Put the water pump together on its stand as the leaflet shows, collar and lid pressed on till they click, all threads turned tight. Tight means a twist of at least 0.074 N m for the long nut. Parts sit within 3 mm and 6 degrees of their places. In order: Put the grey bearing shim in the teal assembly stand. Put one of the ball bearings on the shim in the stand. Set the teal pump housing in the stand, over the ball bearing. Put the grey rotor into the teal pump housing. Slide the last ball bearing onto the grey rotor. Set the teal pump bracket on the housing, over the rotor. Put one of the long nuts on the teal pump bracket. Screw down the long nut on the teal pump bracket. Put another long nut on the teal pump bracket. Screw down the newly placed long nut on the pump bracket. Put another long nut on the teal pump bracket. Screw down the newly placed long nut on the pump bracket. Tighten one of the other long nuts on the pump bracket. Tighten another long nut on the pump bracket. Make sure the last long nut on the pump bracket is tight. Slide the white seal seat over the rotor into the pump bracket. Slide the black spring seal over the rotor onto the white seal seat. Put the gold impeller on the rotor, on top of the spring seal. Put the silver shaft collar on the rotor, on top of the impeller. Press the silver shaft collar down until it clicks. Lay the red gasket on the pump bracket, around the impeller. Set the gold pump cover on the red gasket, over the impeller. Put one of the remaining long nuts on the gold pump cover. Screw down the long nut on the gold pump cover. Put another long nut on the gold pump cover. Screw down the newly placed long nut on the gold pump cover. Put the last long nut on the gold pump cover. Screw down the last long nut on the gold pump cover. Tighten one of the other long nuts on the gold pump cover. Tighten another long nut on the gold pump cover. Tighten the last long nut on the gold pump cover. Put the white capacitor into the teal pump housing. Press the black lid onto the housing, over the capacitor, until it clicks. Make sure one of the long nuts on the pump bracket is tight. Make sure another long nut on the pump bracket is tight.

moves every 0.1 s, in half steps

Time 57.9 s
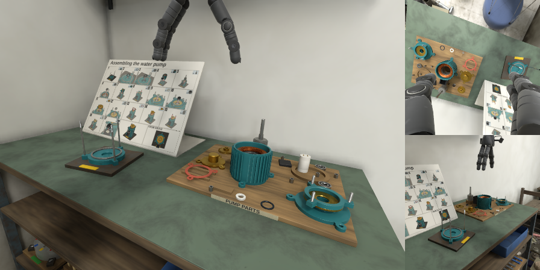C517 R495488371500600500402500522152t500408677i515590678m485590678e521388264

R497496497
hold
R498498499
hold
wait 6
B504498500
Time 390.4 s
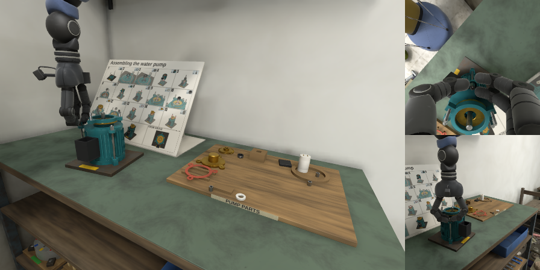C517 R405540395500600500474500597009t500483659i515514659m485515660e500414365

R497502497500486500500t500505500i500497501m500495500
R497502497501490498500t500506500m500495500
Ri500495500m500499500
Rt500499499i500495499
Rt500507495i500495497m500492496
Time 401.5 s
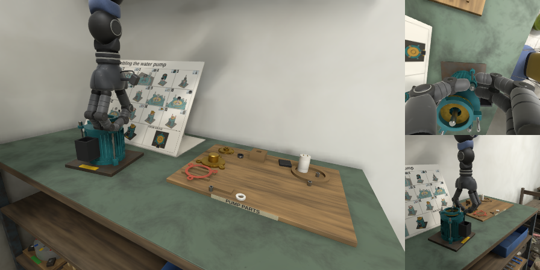C517 R437540387500600499471500404009t500483659i515515660m485515660e519395352

R496500499
R496502499t500503500i500498500m500497500
Rt500505500i500495500m500495500
Rt500505500m500495500
Rt500504500i500495500m500500499
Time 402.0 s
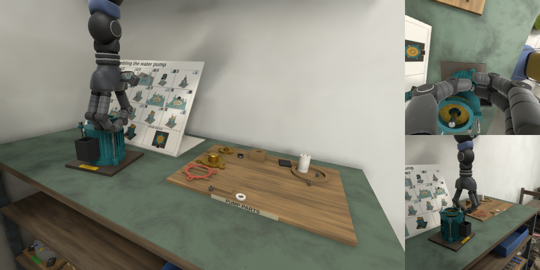C517 R437541387500600499471500404002t500487659i515511660m485513661e519396352

Rt500501498i500499499m500497498
Rt500509494i500494496m500490495
Rt500515489i500489493m500484492
Rt500517488i500489493m500484491
R497498497500502500500t500518487i500491495m500481489
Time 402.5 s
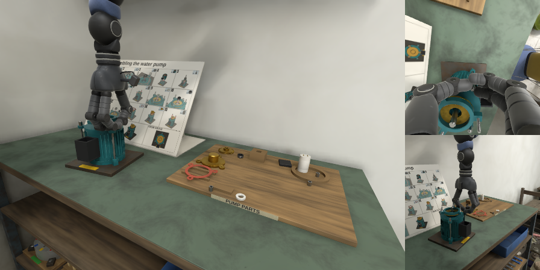C517 R437541387500600499471500404000t500489658i515501655m485513661e519396352

R495498494500522500500t500520486i500492496m500479489
R493498494500546500500m500478488
R494498492500560500500t500521485i500492495
R492498493500564500500i500492495
R492498493501564498500
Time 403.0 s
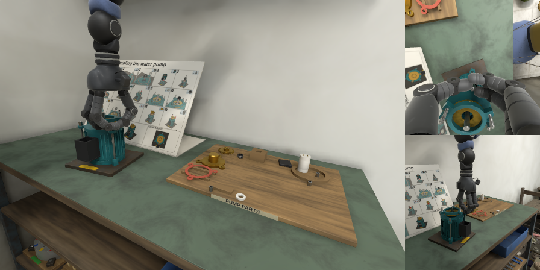C517 R437541386500600499431499428000t500489659i515500656m485513661e521400350

R492498493501562498500e504514499
R491498495500540500500e500504500
Rt500518487i500493495m500480489e502504499
Rt500508495i500497498m500491496
Rt500499500i500501500m500501500
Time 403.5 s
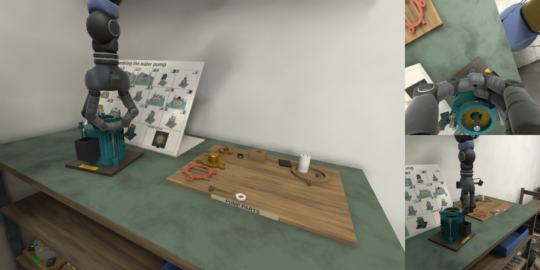C517 R436541386500600499416499446000t500489659i515500656m485513661e522402350

R494498498500496500500t500498500i500502500m500502500
R496496499500494500500t500497500i500503500m500504500
R498494499500482500500t500496500i500504500m500505500
R500496500501470498500t500496500i500510502m500503500
R500498500502474499500t500498499i500510503m500499499
